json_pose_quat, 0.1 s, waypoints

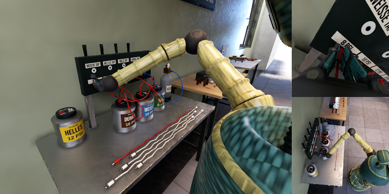R 968 -32 343, 96 -7 -27, 6 -90 43, 14. Base. Camera 81 315 638, 69 -60 -39, -66 -75 0
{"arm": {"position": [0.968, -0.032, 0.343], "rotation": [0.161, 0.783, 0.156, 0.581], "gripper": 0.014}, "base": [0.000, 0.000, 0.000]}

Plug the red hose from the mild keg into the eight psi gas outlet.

{"arm": {"position": [0.978, -0.033, 0.343], "rotation": [0.163, 0.781, 0.154, 0.583], "gripper": 0.000}, "base": [0.000, 0.000, 0.001]}
